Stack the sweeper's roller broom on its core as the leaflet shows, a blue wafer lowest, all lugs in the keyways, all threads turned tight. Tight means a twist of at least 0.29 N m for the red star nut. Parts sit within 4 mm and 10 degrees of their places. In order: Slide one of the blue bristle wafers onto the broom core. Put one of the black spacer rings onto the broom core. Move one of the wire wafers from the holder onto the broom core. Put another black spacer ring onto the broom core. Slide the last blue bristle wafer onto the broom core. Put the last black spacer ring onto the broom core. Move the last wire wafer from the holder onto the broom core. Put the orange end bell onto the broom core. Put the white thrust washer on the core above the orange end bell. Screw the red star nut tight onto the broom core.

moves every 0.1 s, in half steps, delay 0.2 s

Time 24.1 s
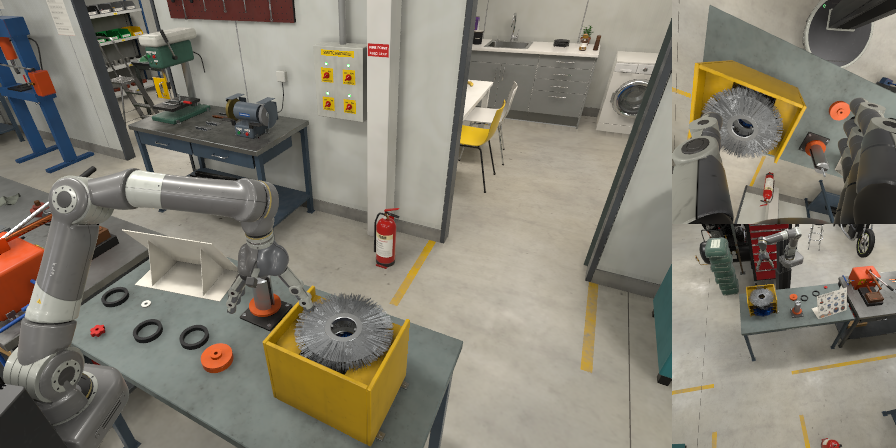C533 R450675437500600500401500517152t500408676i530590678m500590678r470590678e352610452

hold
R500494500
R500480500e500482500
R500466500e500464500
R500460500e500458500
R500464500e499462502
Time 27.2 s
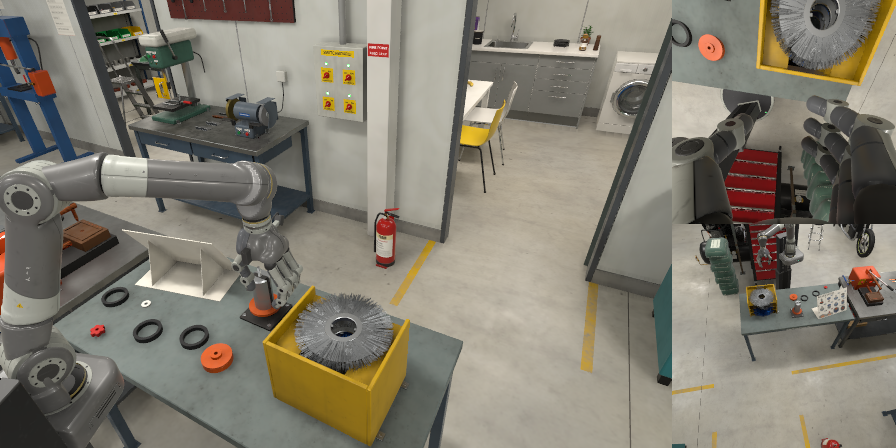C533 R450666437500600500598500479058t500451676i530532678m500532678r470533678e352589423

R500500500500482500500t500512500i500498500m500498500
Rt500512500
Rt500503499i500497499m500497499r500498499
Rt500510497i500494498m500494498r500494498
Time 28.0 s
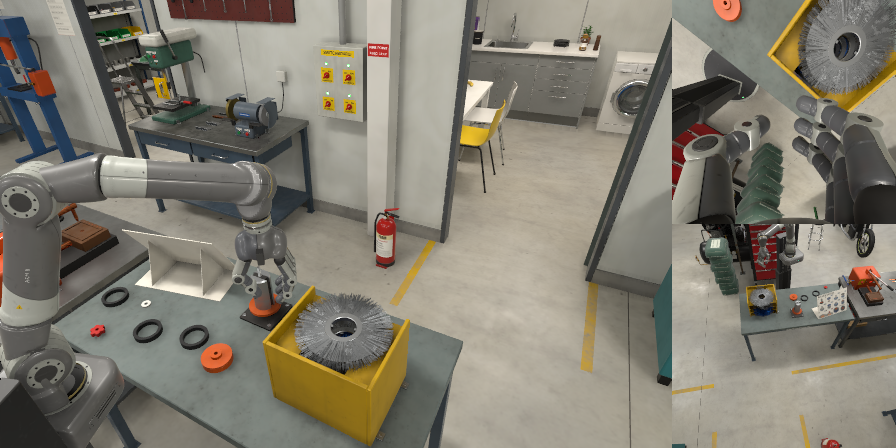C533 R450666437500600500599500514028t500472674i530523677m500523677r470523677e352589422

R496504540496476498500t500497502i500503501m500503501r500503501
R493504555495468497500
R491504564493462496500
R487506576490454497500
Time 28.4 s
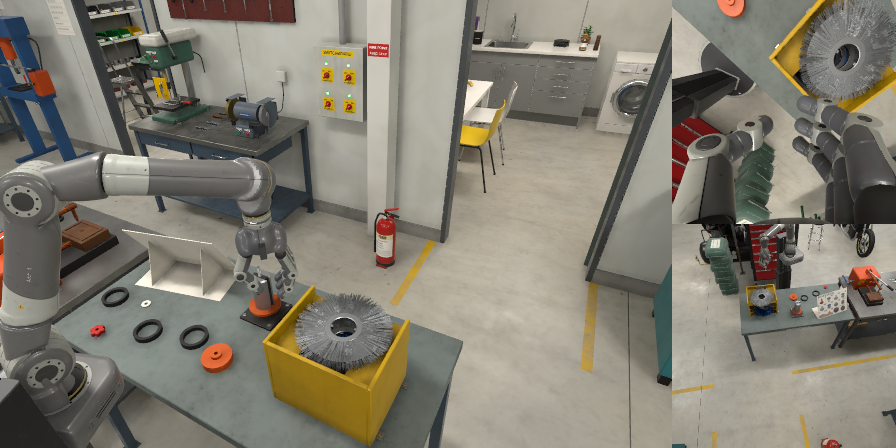C533 R449666446502600497595499532029t500473675i530525678m500525678r470525678e352589424

R481506589490448497500
R475508601491442496500
R467508609489434495500
R457506619487428494500e482506536
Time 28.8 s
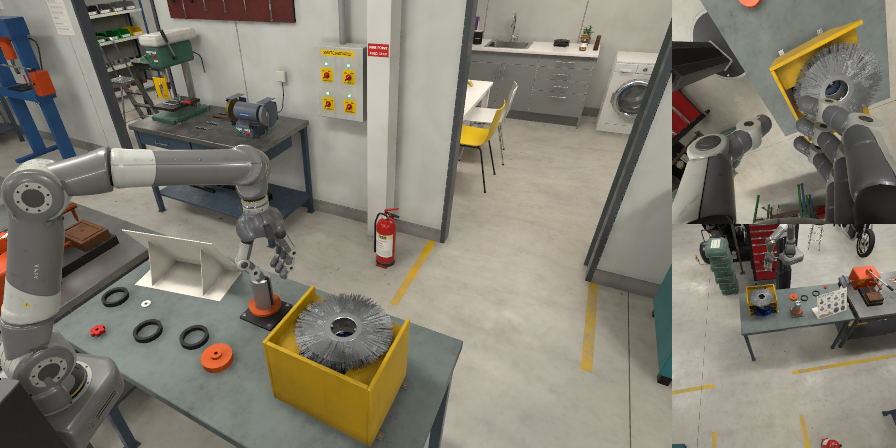C533 R446668462506599492579500562030t500472676i530526678m500526678r470525678e351590430

R448506628487424494500
R436508636487420494500
R425506639486416493500
R411504641486412493500
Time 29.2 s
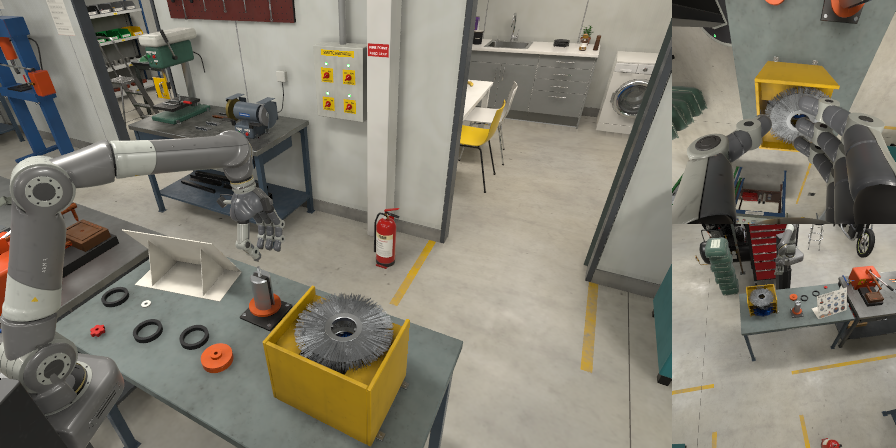C533 R435669490516598489532506594030t500472676i530526678m500526678r470525678e347592437

R394506644486410491500
R379506643485408490500
R365504639486406489500
R353504633486406489500e454508531
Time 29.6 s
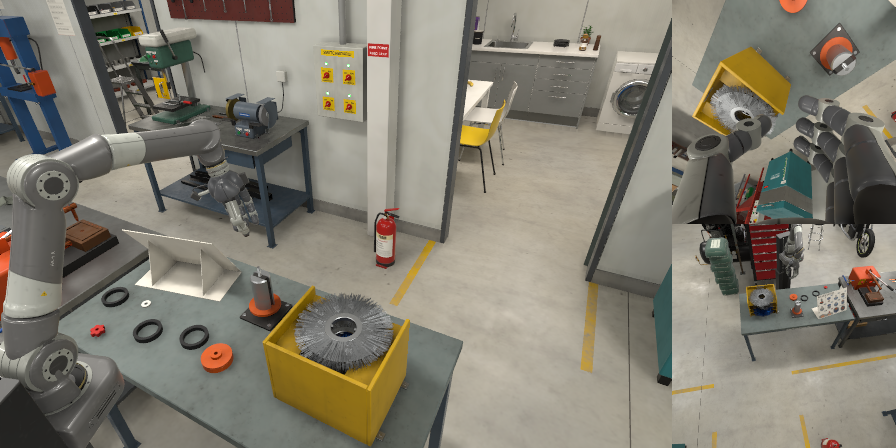C533 R414671522529595493465517592030t500472676i530526678m500526678r470525678e340593445

R341504625485406486500
R332506616486408487500
R324508605487410485500
R324510592488412483500
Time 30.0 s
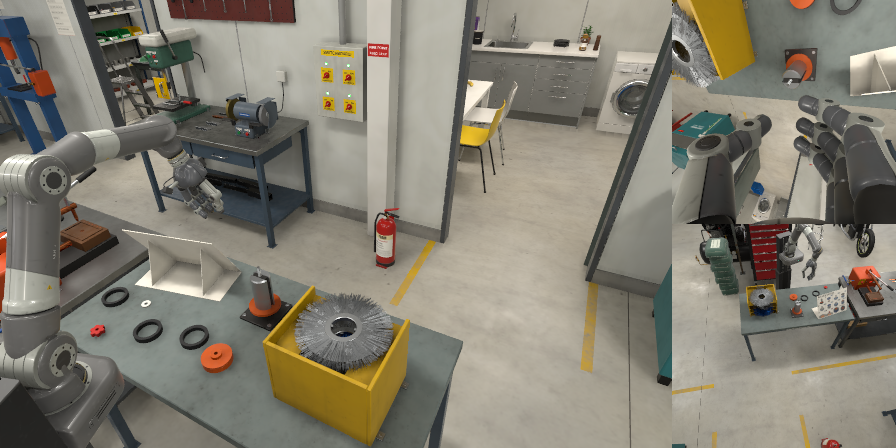C533 R380671551539592506416533543030t500472676i530526678m500526678r470525678e330596452

R321512580490416484500
R322516569492420485500e448514519
R327520558493424483500e447516518
R330522546494428484500e452516517
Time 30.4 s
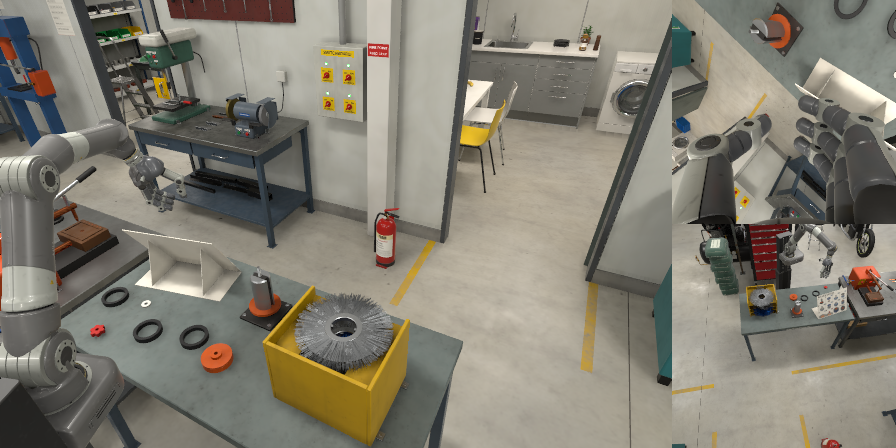C533 R339674571540588525413545479030t500472676i530526678m500526678r470525678e319599457

R339524537496434485500e455516514
R349526527495440487500e455518514
R360526518497444488500e457516510
R370526512499450488500
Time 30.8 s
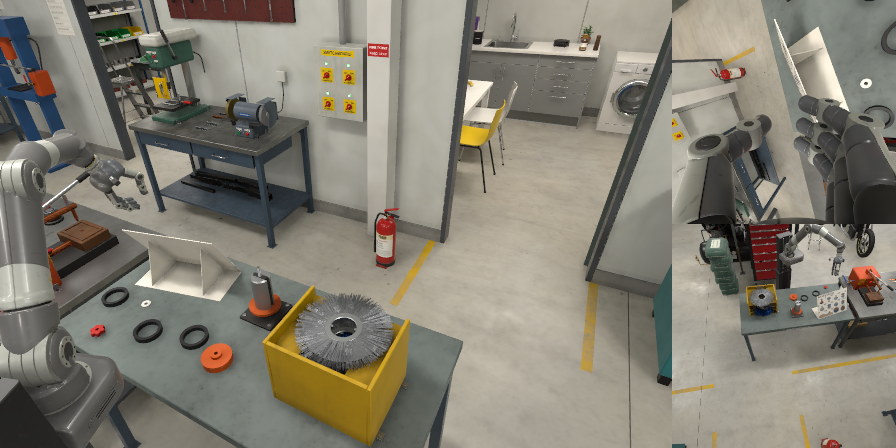C533 R302679581534585540444553436030t500472676i530526678m500526678r470525678e308604461

R384524506499456488500
R400520500500460491500
R414518498501466494500
R430514497501474494500
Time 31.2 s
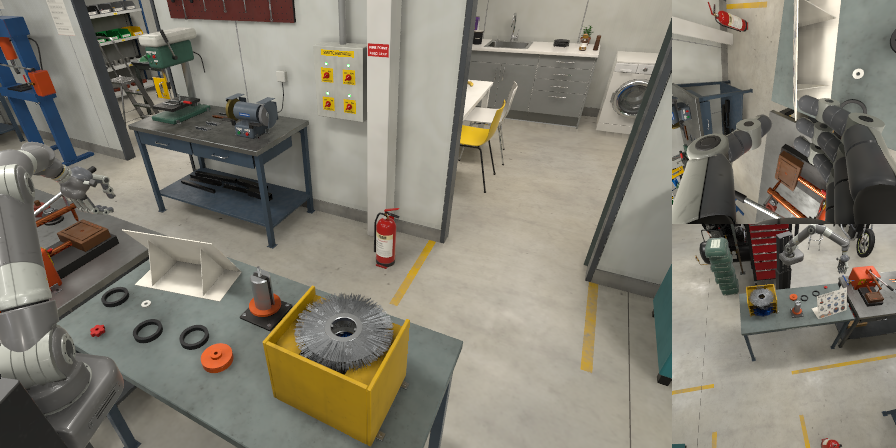C533 R270685583524583550480555419031t500472676i530526678m500526678r470525678e300608463

R444510495500480496500
R462508497499486497500
R481504497501492498500
R495500497
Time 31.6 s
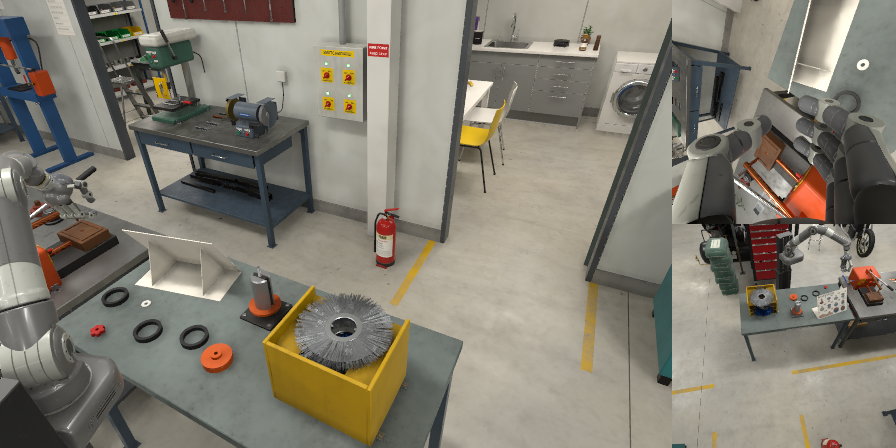C533 R258687582520582554495555417031t500472676i530526678m500526678r470525678e296610464

hold
R500500500
hold
hold
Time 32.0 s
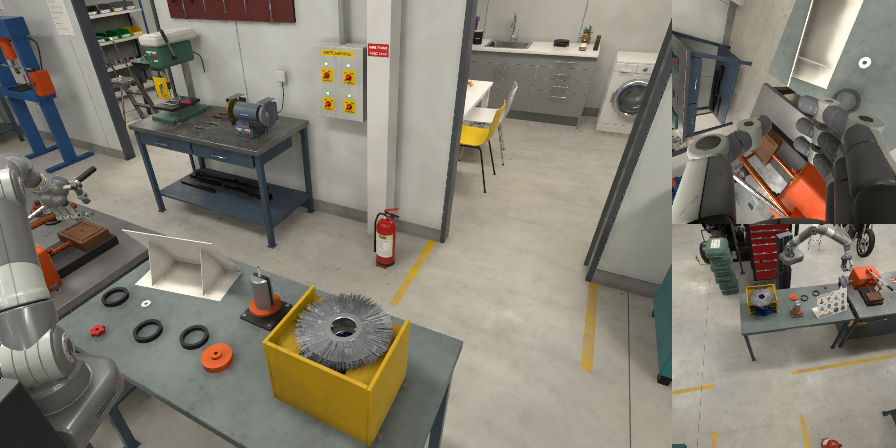C533 R256688582519582554497556417031t500472676i530526678m500526678r470525678e296610464

B499500496
B496500490
B494500482
B492500475
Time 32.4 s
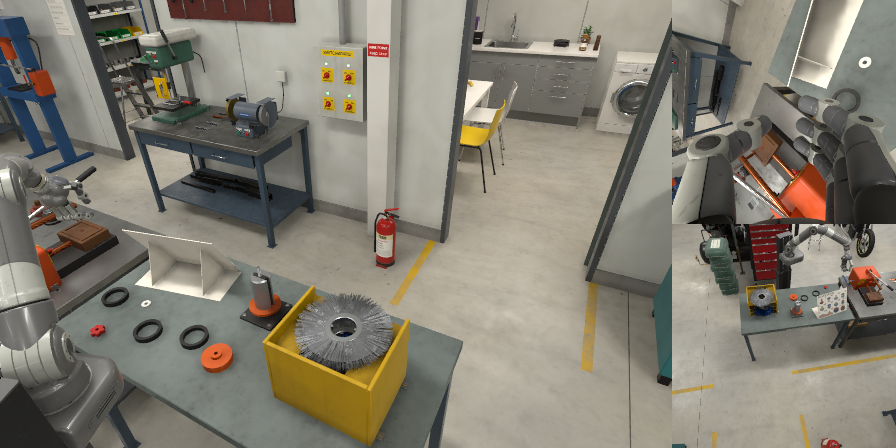C533 R257688582519582554497556417031t500472676i530526678m500526678r470525678e297610463

R504498502 B489500469
B486500462
B484501455
B483501449
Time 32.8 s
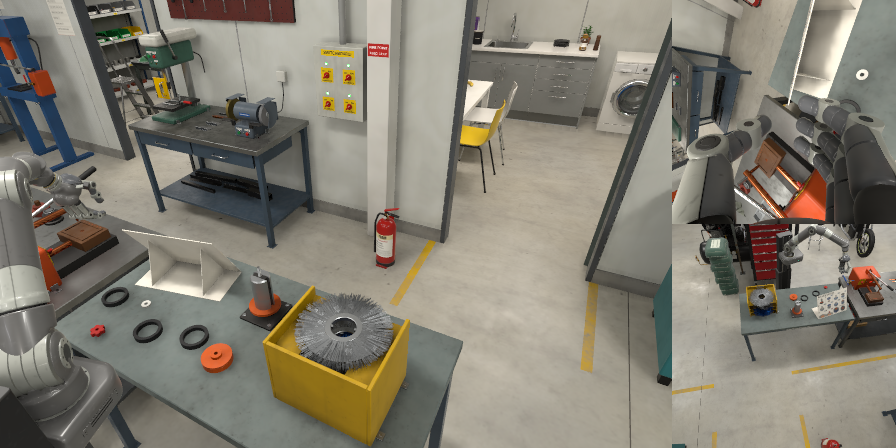C533 R273688583524582552490556418031t500472676i530526678m500526678r470525678e303610461

R504500500 B481501445
B479501440
B477501435
B476502431
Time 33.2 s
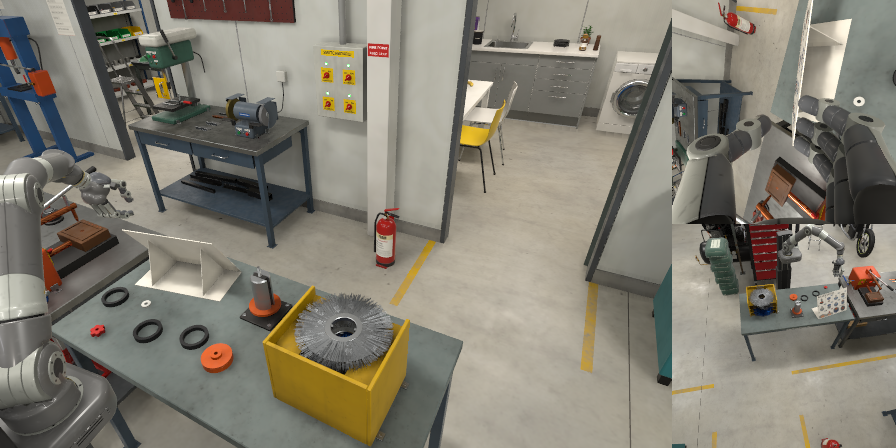C533 R304688581532582548476556420031t500472676i530526678m500526678r470525678e314610455

B475502427
R503500499 B473502425
B472502423
R499498497 B472502421
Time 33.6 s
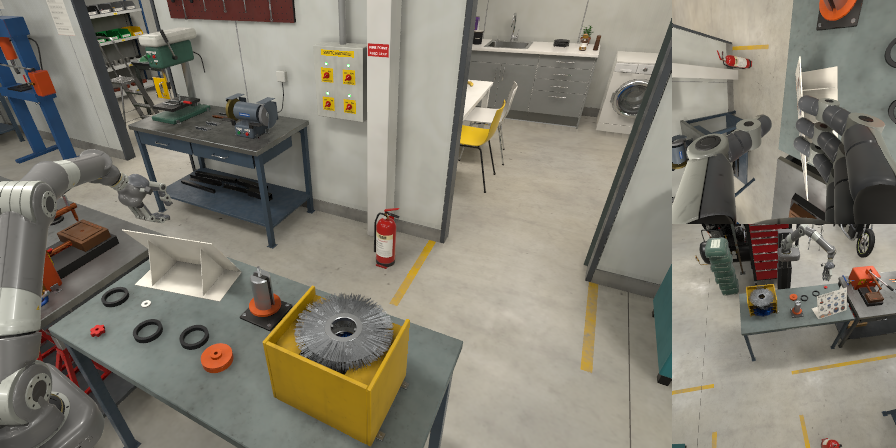C533 R344688569542582540459556428031t500472676i530526678m500526678r470525678e326610444

B472502419
B472502418
B472502419
B472502420
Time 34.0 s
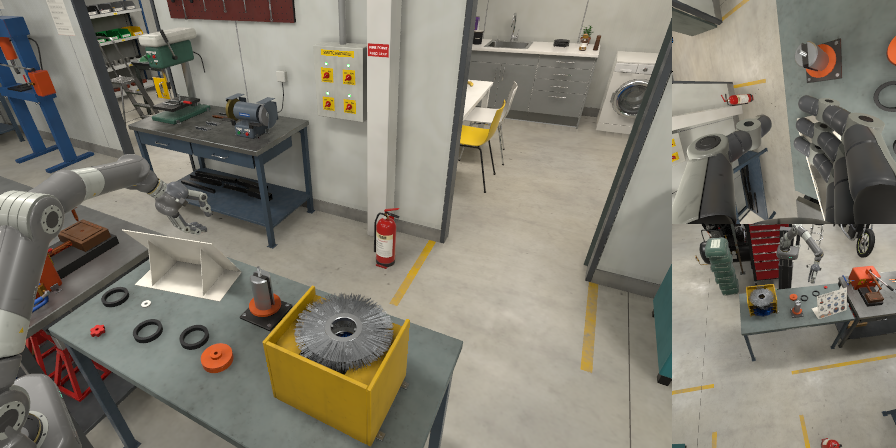C533 R389688543551582526441556442031t500472676i530526678m500526678r470525678e336609430

B472502421
B473502423
B474502425
B475502429
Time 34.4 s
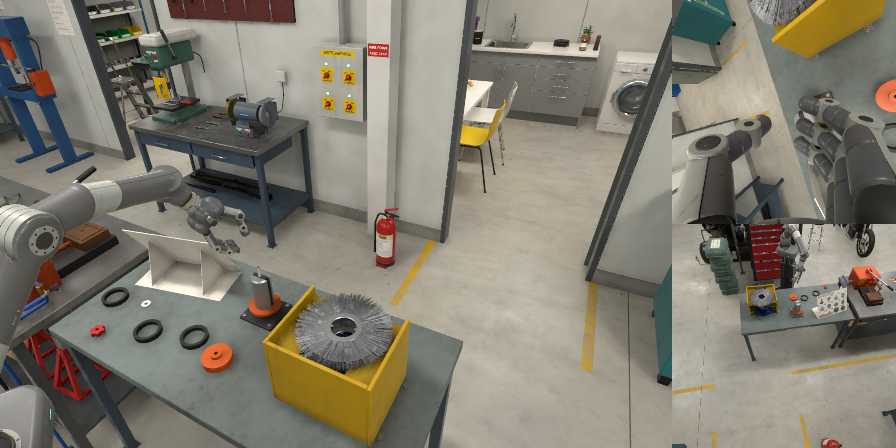C533 R418688514556582515430556456031t500472676i530526678m500526678r470525678e342609413

B476502433
B478502437
R499500502 B479502442
B481501448
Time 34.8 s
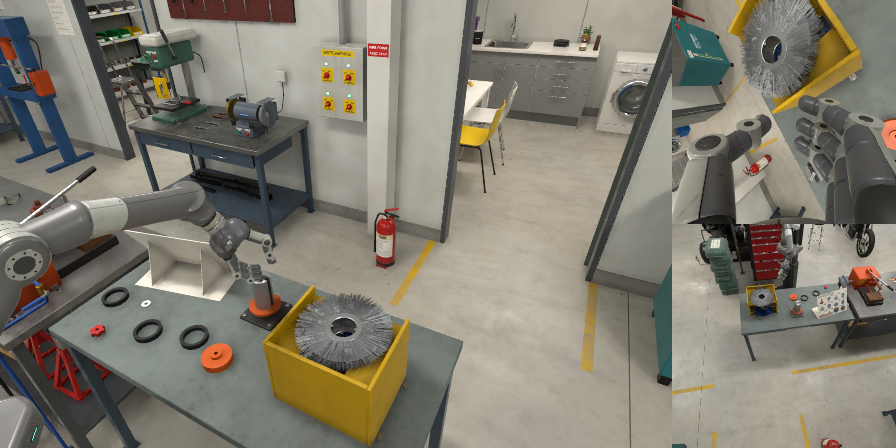C533 R440688479557582502422556472031t500472676i530526678m500526678r470525678e344609398

B483501454
B486501458
R500500500 B488501464
R500500500 B490501471
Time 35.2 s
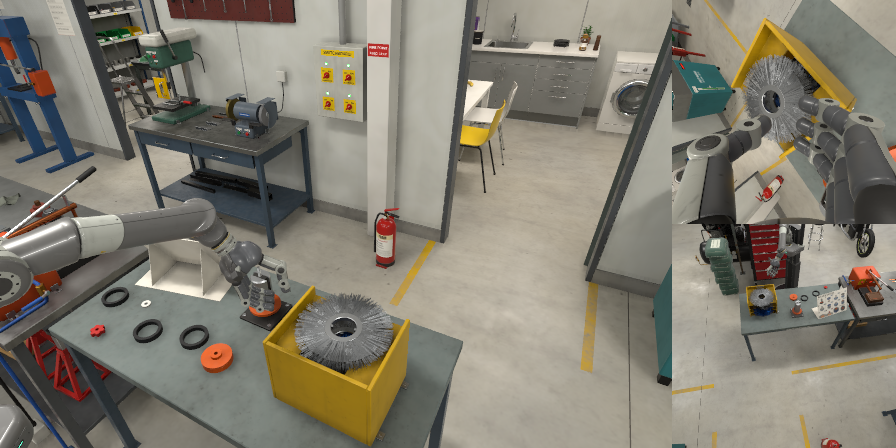C533 R450688452557582493418556485031t500472676i530526678m500526678r470525678e343610387

B492501478
R498498504 B495501485
R498500504 B498501492
B501501496
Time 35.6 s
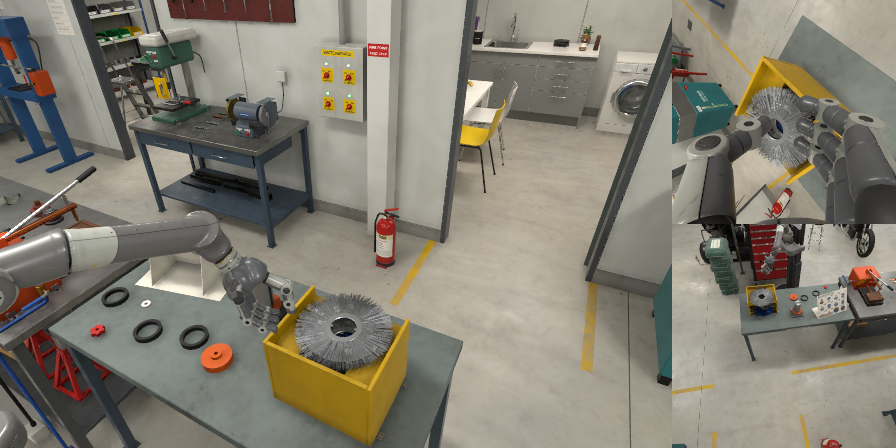C533 R454688438556582489417556492031t500472676i530526678m500526678r470525678e342609383

B507501495
B514501491
B521500485
B528500478
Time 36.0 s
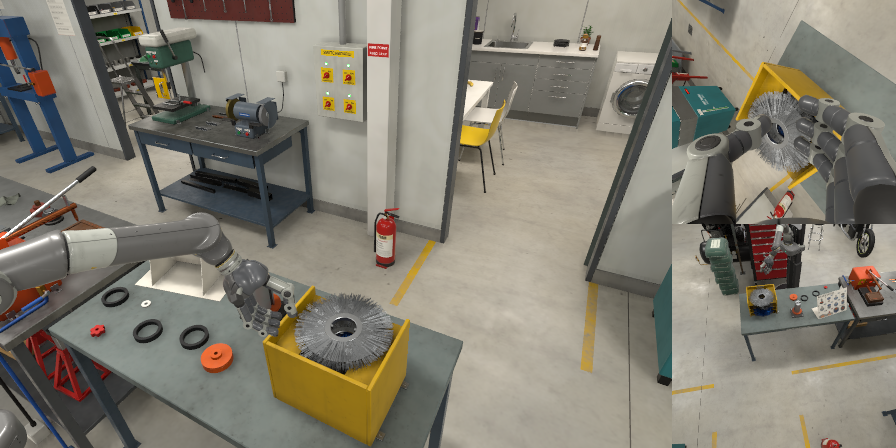C533 R456687436556582488417556493031t500472676i530526678m500526678r470525678e345609382

R504502495 B534500475
R504500497 B540499471
B547499466
B552498465
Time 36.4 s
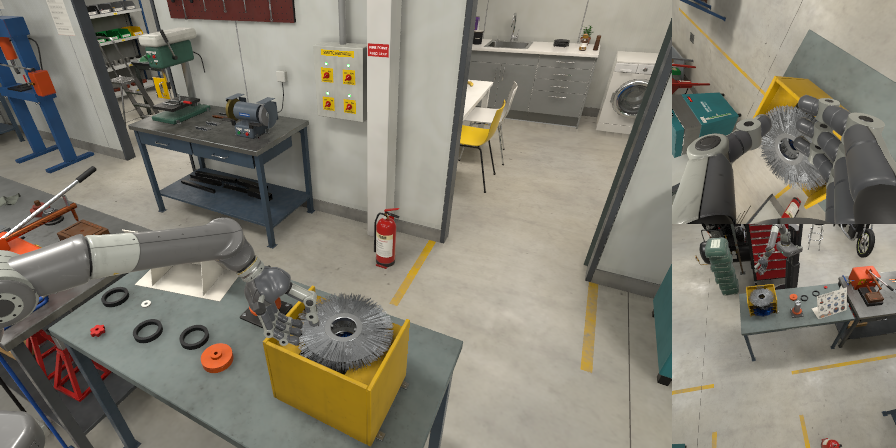C533 R474688425556582485417556497031t500472676i530526678m500526678r470525678e362610376

B556498462
B560497460
B564497458
B567497458
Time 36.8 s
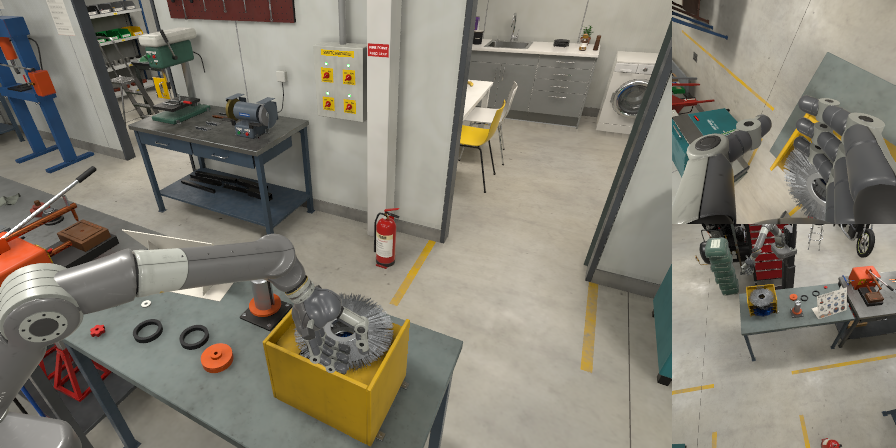C533 R505688401554582479417556506031t500472676i530526678m500526678r470525678e389610364

B569497458
R499500497 B570496457
B570496457
B570496459
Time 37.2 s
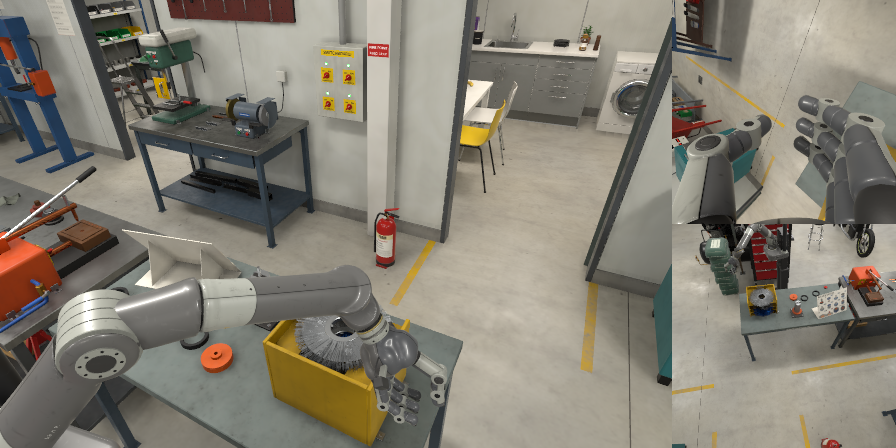C533 R540688367550582472419556517031t500472676i530526678m500526678r470525678e421609345

B569496460
B567497462
B565497464
B562497464
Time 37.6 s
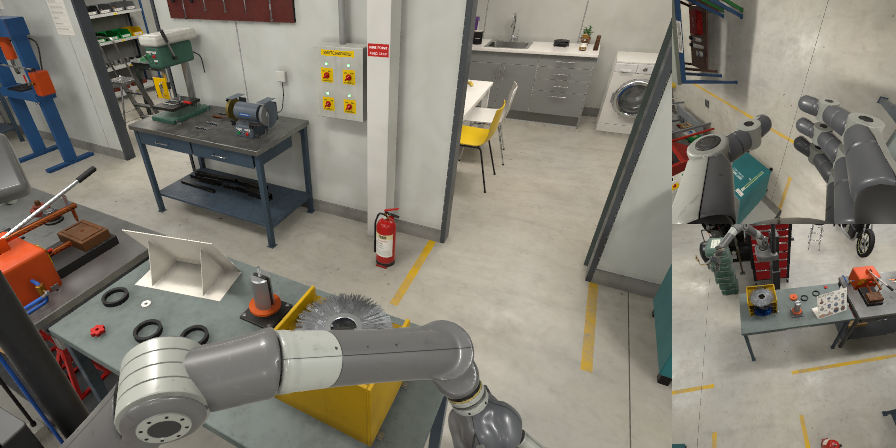C533 R572688327546582466422556527031t500472676i530526678m500526678r470525678e450609322

B558497467
B553498470
B548498473
R498498504 B542498476
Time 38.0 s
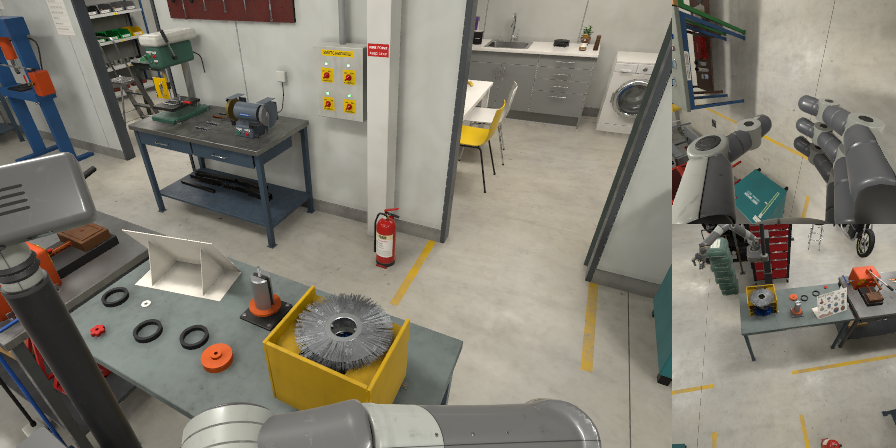C533 R597688286542582460426556537031t500472676i530526678m500526678r470525678e472609299

R499498502 B536498480
B530499484
R497498505 B523499489
R497498505 B516499492
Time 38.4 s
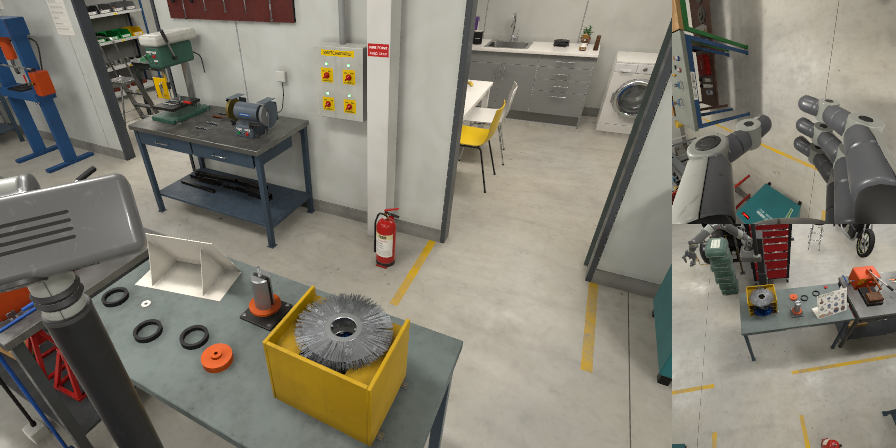C533 R607688264539582458428556542030t500472676i530526678m500526678r470525678e485610284

B509499495
B504499498
B504499501
B507499505
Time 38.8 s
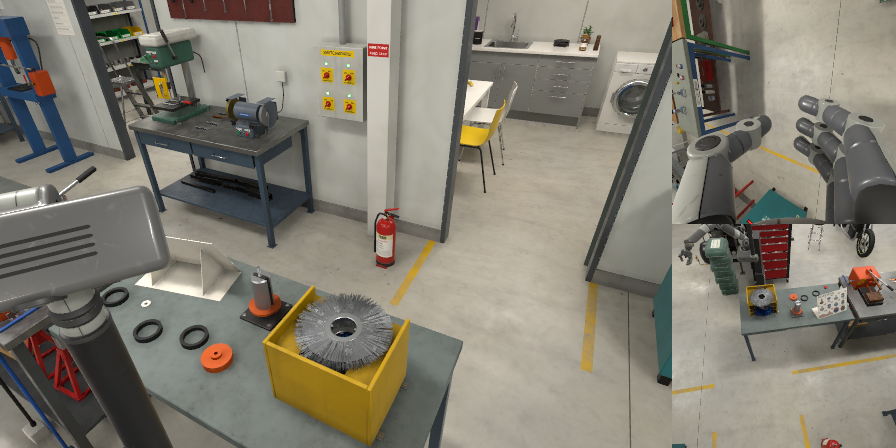C533 R611688257538582457429556543031t500472676i530526678m500526678r470525678e489610280

B512499512
B518499518
B522500524
R502500501 B526500531
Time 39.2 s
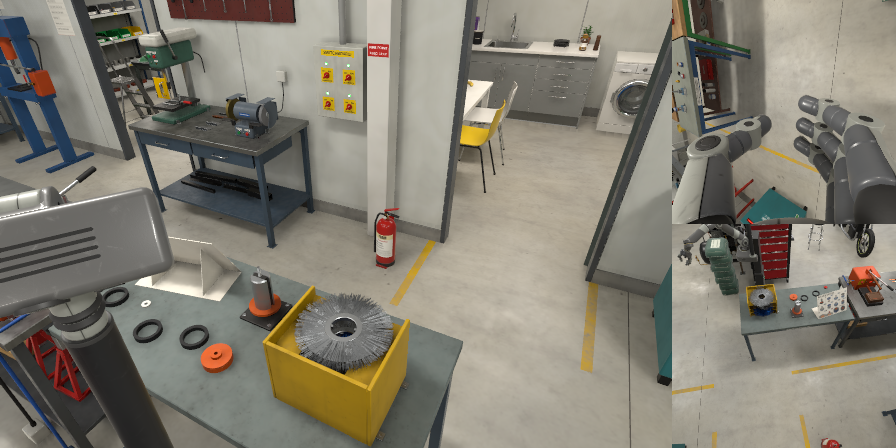C533 R616688258539582458428556541031t500472676i530526678m500526678r470525678e493610278

R500500504500498500500 B531500536
B535501541
B539502546
B543502548
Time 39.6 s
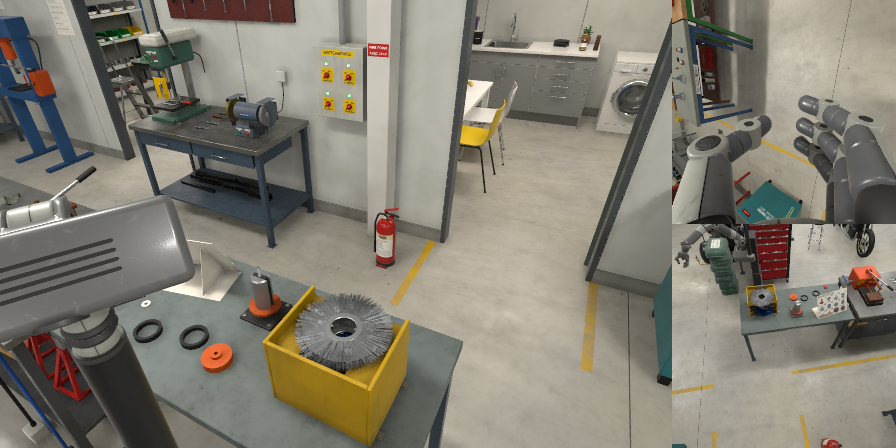C533 R627688267543582461425556535031t500472676i530526678m500526678r470525678e504609277

R501500503 B547503550
B551503554
B554504556
B557504558
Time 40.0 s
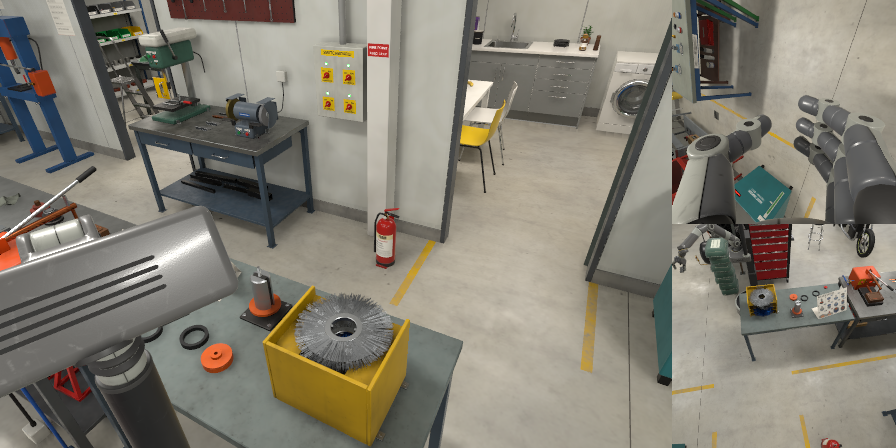C533 R645688286548582468421556525031t500472676i530526678m500526678r470525678e523609279

B560504559
B562505561
B565505563
B567505562
